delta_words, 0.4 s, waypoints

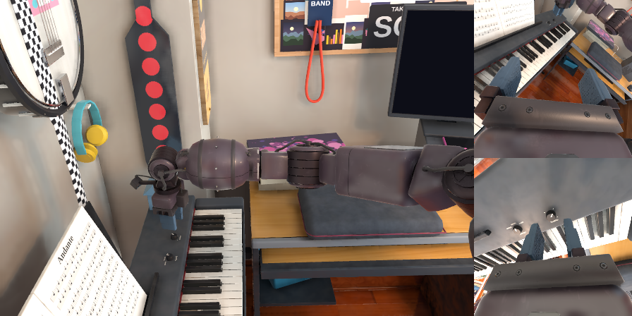R -199 685 892, -1 100 1, 25 -1 97, 34. L 41 517 267, -41 23 88, 85 -26 46, 94. Camera 798, -2 49 87, 100 4 0

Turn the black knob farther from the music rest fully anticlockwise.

R right 1 down 45 near 4 cw 26 L right 0
